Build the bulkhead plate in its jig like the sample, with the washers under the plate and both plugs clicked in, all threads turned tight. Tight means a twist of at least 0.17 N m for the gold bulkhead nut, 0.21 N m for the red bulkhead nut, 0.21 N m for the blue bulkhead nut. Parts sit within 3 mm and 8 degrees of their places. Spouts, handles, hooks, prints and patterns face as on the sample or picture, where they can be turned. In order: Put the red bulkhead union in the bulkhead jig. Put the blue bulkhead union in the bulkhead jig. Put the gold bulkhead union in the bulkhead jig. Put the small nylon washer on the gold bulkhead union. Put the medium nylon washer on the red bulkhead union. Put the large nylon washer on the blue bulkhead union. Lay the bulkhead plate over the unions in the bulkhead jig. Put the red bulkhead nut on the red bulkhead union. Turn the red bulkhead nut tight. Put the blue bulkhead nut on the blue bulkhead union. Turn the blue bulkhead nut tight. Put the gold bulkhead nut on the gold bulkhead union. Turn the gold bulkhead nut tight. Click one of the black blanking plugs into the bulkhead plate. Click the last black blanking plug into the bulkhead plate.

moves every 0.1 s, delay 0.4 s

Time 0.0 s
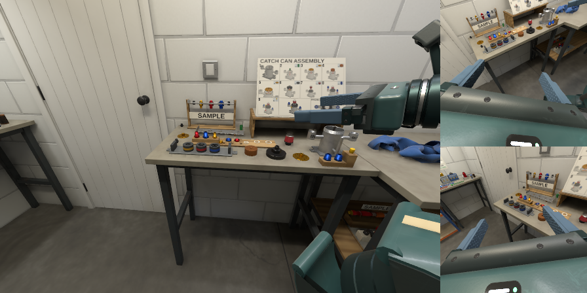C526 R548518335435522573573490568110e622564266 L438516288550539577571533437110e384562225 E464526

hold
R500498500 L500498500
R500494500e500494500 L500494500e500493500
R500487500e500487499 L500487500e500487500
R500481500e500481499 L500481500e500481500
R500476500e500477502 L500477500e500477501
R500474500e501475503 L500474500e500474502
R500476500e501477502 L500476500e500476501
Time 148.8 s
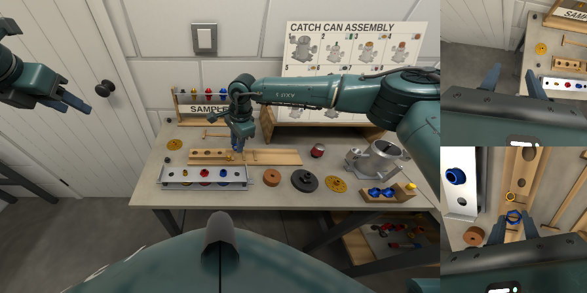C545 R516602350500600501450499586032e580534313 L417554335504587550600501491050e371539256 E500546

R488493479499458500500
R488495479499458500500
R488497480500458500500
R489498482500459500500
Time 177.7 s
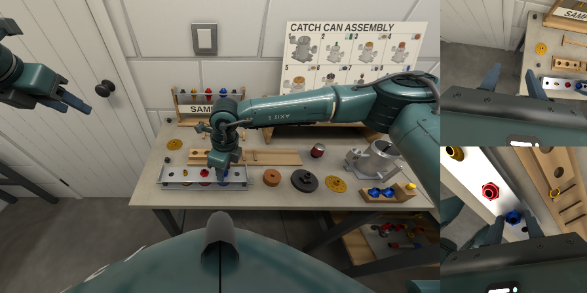C545 R505606325500600500530500596041e578536313 L417554335504587550600501491050e371539256 E500546

R500500500500444500500
R500500500500444500500
R500500500500445500500
R500500500500444500500e500498500
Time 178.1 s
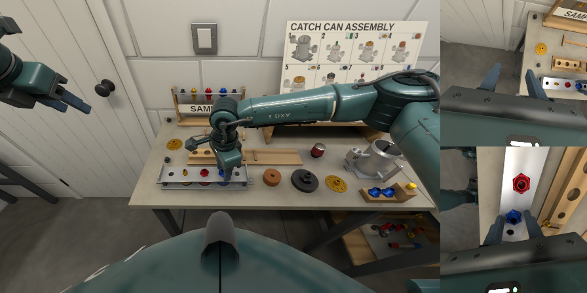C545 R505605325500600500449500586041e578535313 L417554335504587550600501491050e371539256 E500546

R500500500500444500500
R500500500500444500500
R500500500500446500500
R500500500500453500500
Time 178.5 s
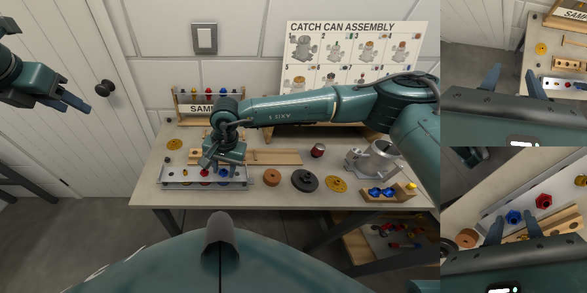C545 R505606325500600500402500520041e578536313 L417554335504587550600501491050e371539256 E500546

R500500500500466500500
R500500500500484500500
hold
hold
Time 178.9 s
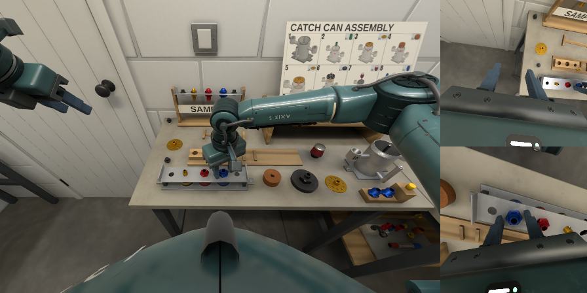C545 R505606325500600500418500443041e578536313 L417554335504587550600501491050e371539256 E500546

R500500500500500500460
hold
hold
hold
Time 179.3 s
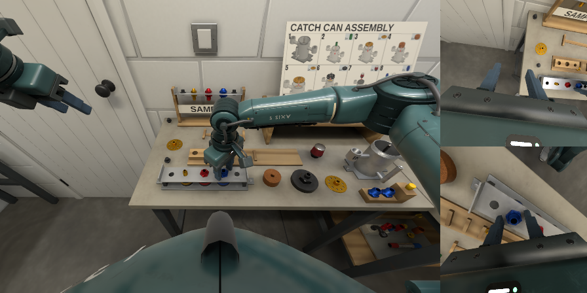C545 R505606325500600500432500426041e578536313 L417554335504587550600501491050e371539256 E500546

R501500500500503499500
R501500500500518499500
R501500500500535500500
R501500500500547500500e499497500
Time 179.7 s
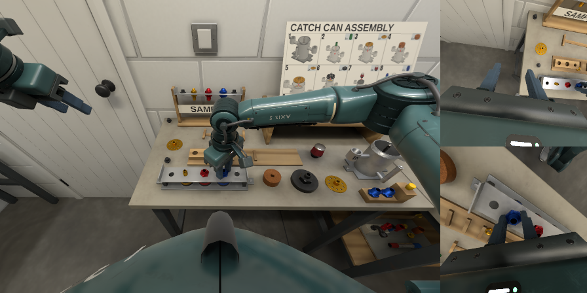C545 R505606325499600500433500426028e578536313 L417554335504587550600501491050e371539256 E500546

R501500500500553500500
R501500500500556500500
R501500500500556500500
R501500500500556500500
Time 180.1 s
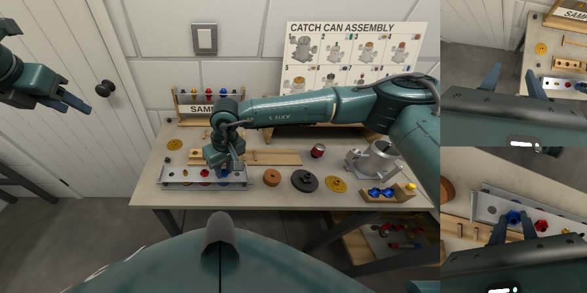C545 R505606325500600500411500454028e578536313 L417554335504587550600501491050e371539256 E500546

R501500500500557500500
R501500500500556500500
R501500500500556500500e500498500
R501500500499557500500
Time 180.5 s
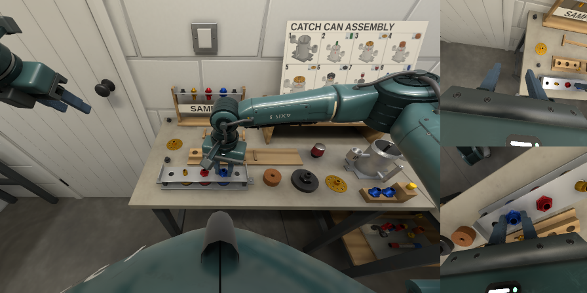C545 R505605325500600500406500534028e578535313 L417554335504587550600501491050e371539256 E500546

R501500500499557500500
R501500500500556499500
R501500500500556499500e500497500
R501500500500556500500
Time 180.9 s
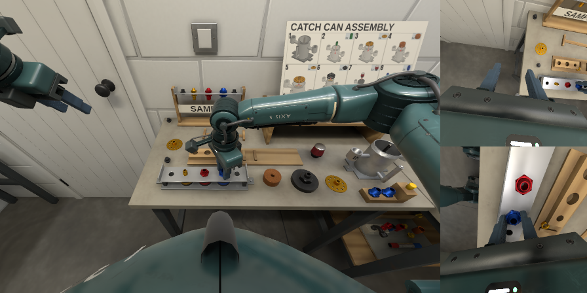C545 R505606325499600500462500593028e578536313 L417554335504587550600501491050e371539256 E500546

R501500500500557500500
R501500500500556499500
R501500500500556499500e499496500
R501500500500556500500
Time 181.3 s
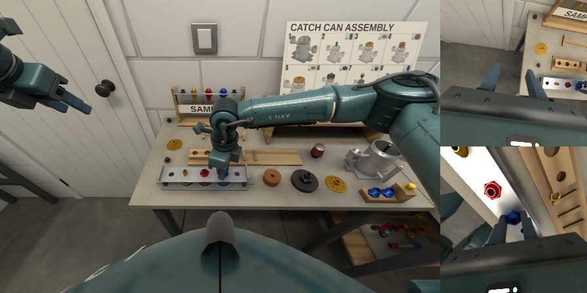C545 R505606325500600500544500590028e578536313 L417554335504587550600501491050e371539256 E500546

R501500500500557500500
R501500500500557499500
R501500500500555499500
R501500500500551500500
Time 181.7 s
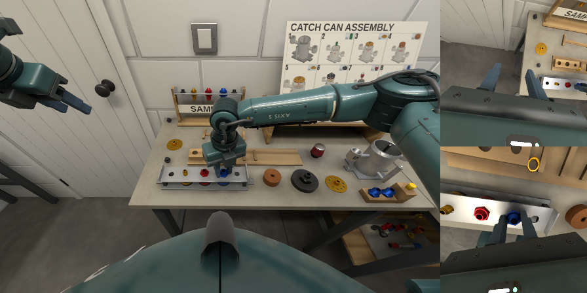C545 R505606325500600500596500528028e578535313 L417554335504587550600501491050e371539256 E500546

R501500500500543500500
R501500500500525500500
R501500500500510500500
hold
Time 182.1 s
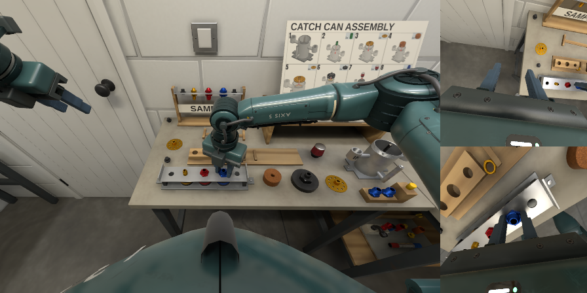C545 R505606325500600500586500448028e578534313 L417554335504587550600501491050e371539256 E500546

hold
R500500500500502499510
hold
hold
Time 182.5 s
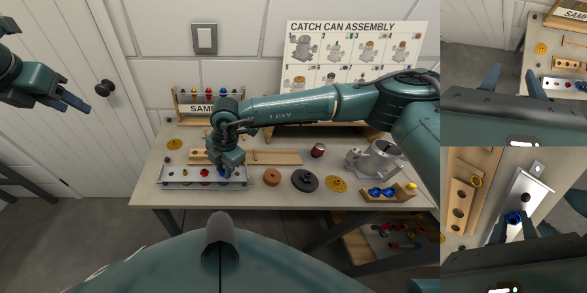C545 R505606325499600500567500426028e578535313 L417554335504587550600501491050e371539256 E500546

R500500500
R500495500
R500488500
R500484501500499501500
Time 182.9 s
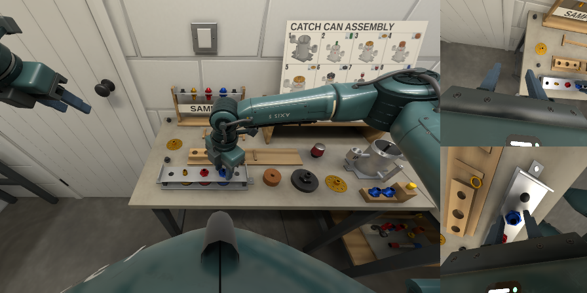C545 R505606325500600500566500425038e577534313 L417554335504587550600501491050e371539256 E500546

R501486503500496500500
R501491504500491500500
R501496503500485500500
R501498504500479500500e499496500
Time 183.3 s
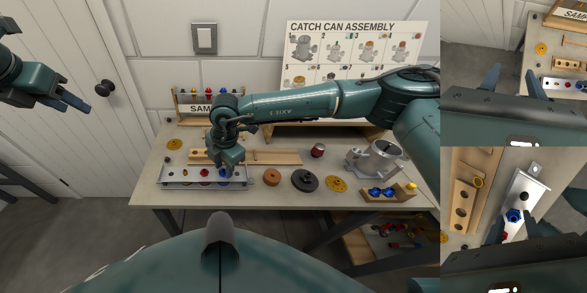C545 R505602325500600500566500425038e578533313 L417554335504587550600501491050e371539256 E500546

R502498505500473500500
R502498506500468500492
R503499508500463500500
R503499510500458500500
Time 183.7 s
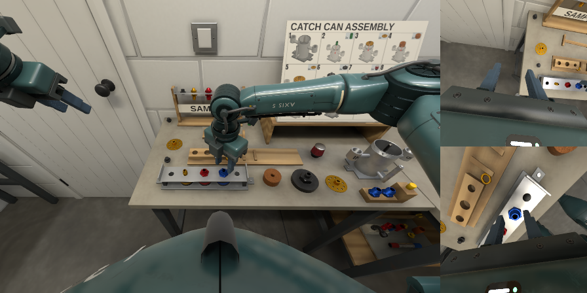C545 R506599327500600500578500437038e579531313 L417554335504587550600501491050e371539256 E500546

R504500512500453500500
R504500514500451500500
R505501515500451500500
R505502515500451500500
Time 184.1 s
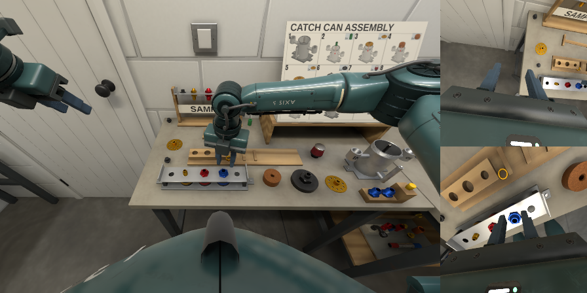C545 R506599330500600500599500483030e579531313 L417554335504587550600501491050e371539256 E500546

R505503516500450500500
R505503516500450500500
R506504516500450500500
R506504516500450500500
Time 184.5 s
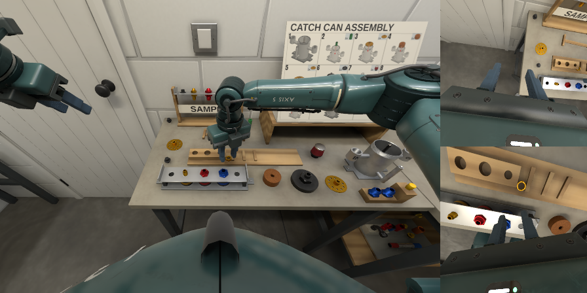C545 R508599336500600500585500552030e579533313 L417554335504587550600501491050e371539256 E500546

R505505516500450500500
R504505515500451500500
R505505514500450500500
R505505513500451501500
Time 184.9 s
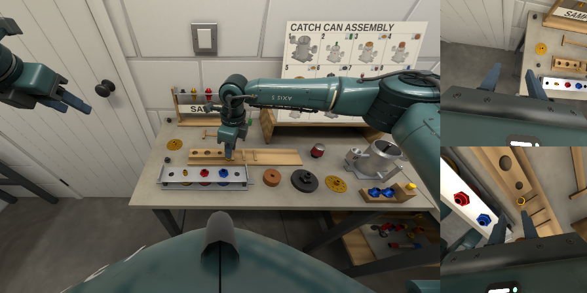C545 R511600343500600499527501596030e579535313 L417554335504587550600501491050e371539256 E500546

R504506512500451501500
R503506510501453500500
R503506508501457500500
R502505506500462500500
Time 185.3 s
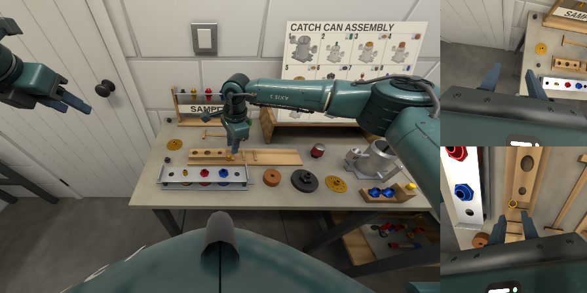C545 R513602350500600499455501589030e578538313 L417554335504587550600501491050e371539256 E500546

R502504505500467500500
R501503503500473500500e499498500
R501503502500479500500
R500502502500484500500
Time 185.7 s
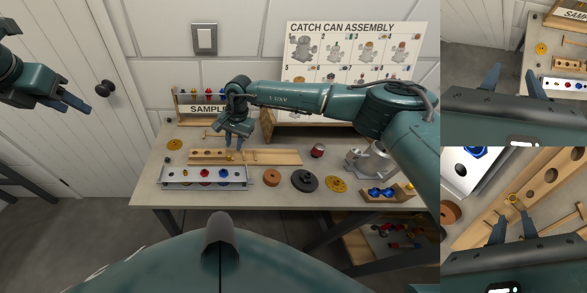C545 R514605354500600500410500543030e577540313 L417554335504587550600501491050e371539256 E500546

R500503501500490500500
R500503501500495500500
hold
hold
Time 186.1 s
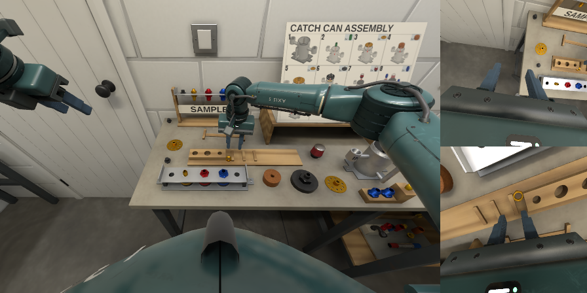C545 R514607355500600500400500506030e576540313 L417554335504587550600501491050e371539256 E500546

R500500500500500500500
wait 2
R501504499
R501509498
R501511499
R500509500
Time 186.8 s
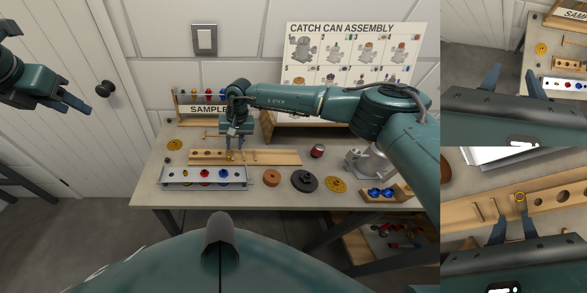C545 R514608355500600500400500499030e576541313 L417554335504587550600501491050e371539256 E500546

R499507500
R500507500
R500506500
R500505500
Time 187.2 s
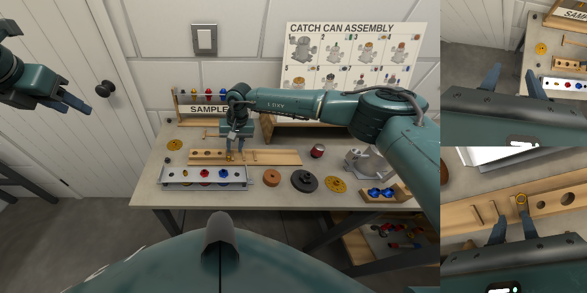C545 R515611355500600500400500499030e576542313 L417554335504587550600501491050e371539256 E500546

R500503499
R500502497
R500501495
R500501494
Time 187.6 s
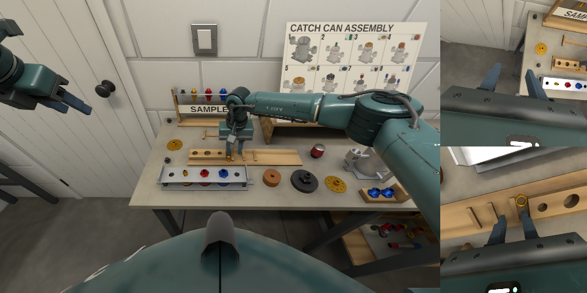C545 R514614355500600500400500499030e576544313 L417554335504587550600501491050e371539256 E500546

R500500493
R500500492
R500500492
R500500493
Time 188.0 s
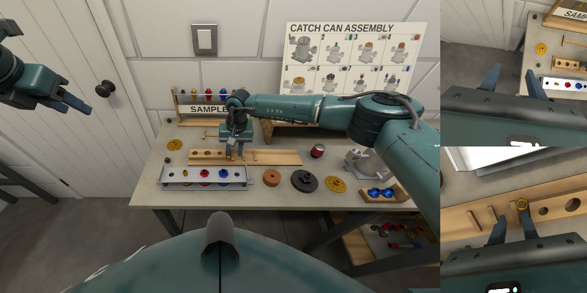C545 R514615353500600500400500499030e576544313 L417554335504587550600501491050e371539256 E500546

R500500495
R500500497
R500500498
hold
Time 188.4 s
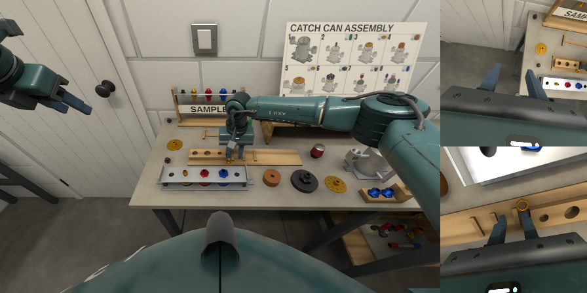C545 R515615350500600500400500499030e578544313 L417554335504587550600501491050e371539256 E500546

hold
hold
R500493501
R499486500501500500505
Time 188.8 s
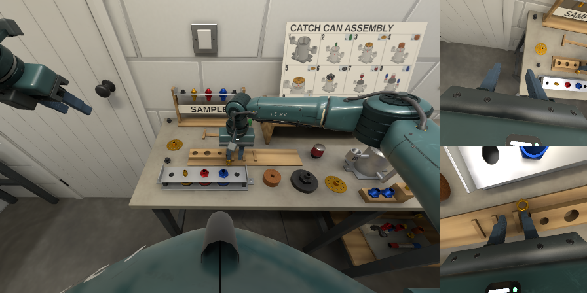C545 R515615349500600500400500499030e579544313 L417554335504587550600501491050e371539256 E500546

R494484494
R489486486500501499500
R487491484
R489497487500501500500
R494500492
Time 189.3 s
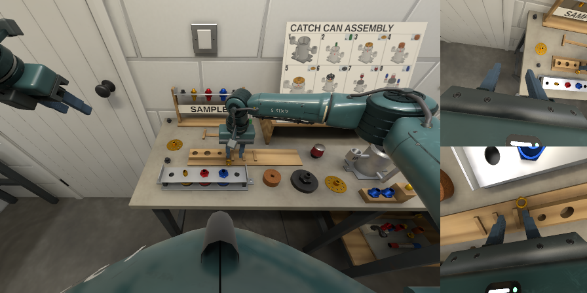C545 R514611349500600501400500499035e579543313 L417554335504587550600501491050e371539256 E500546

R498500498500501500500
hold
hold
R501506500499499501493
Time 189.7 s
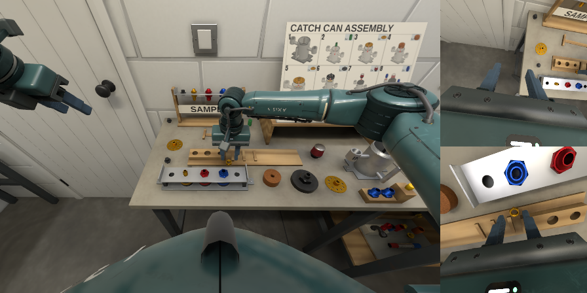C545 R510608343500600501400500500035e578540313 L417555335504587550600501491050e371539256 E500546

R501511499
R501513500
R500510500500499500500
R500508500
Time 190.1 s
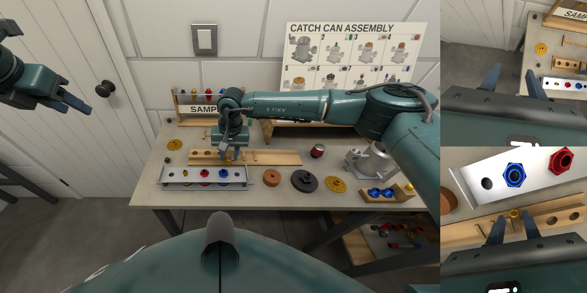C545 R509608342500600500400500501034e578540313 L417554335504587550600501491050e371539256 E500546

R500507500
R500506500
R500504500
hold
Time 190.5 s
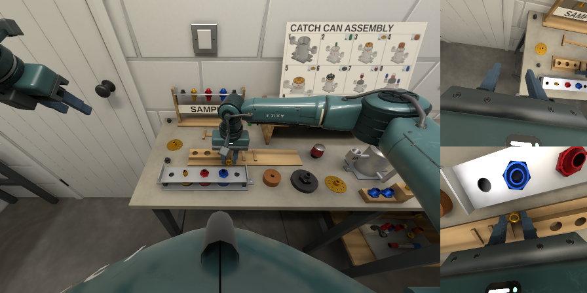C545 R509613342500600500400500499028e578543313 L417554335504587550600501491050e371539256 E500546

hold
R500500500500500500472
hold
hold
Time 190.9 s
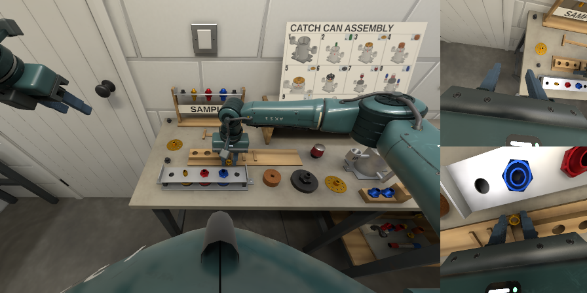C545 R510615342500600500400500499028e577544313 L417554335504587550600501491050e371539256 E500546

hold
hold
hold
R500493500
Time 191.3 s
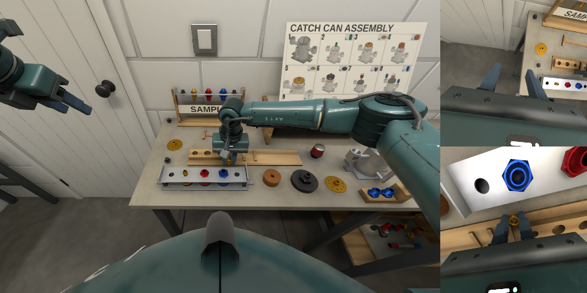C545 R510615342500600500400500499020e577544313 L417554335504587550600501491050e371539256 E500546

R499485500
R495479498500496500500
R490477495500491500500
R482477492500485500500
R474479489500479500500
R465481485500474500500
R460484482499472500500
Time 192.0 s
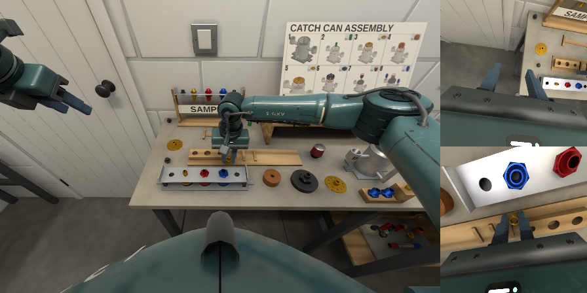C545 R509610342499600500400499497020e577542313 L417554335504587550600501491050e371539256 E500546

R457488481500472500500
R458492481500472500500
R463496483500473500500
R470499487500476501500
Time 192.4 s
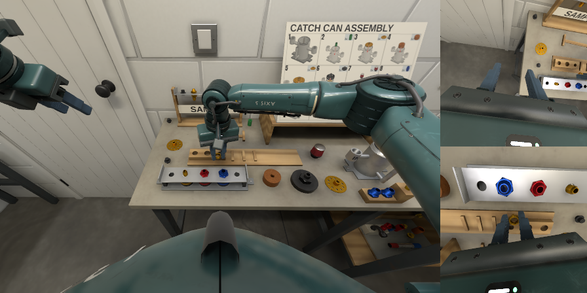C545 R498601337500600500405499468020e570537314 L417554335504587550600501491050e371539256 E500546

R479501491500480501500
R487502495500484500500
R493503497500489500500
R497503498500493500500
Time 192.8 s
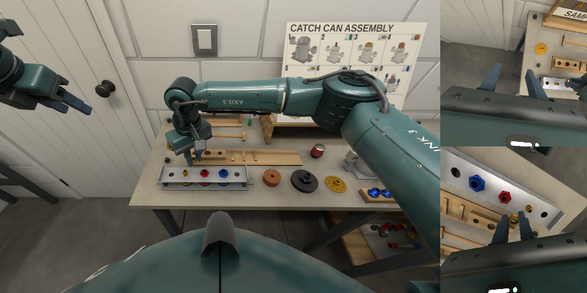C545 R481597329500600499427500432020e554536315 L417555335504587550600501491050e371539256 E500546

R499502499
hold
hold
hold
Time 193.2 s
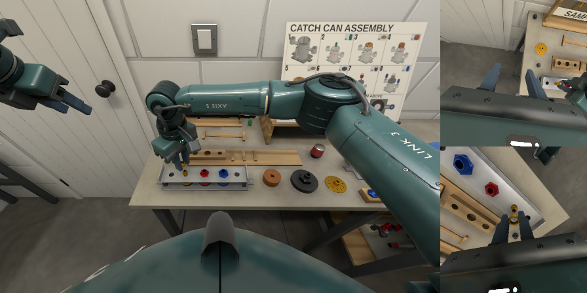C545 R474597326500600499446499416020e548537314 L417554335504587550600501491050e371539256 E500546

R503502498
R505505497
R505507497
R504508498
R502509499
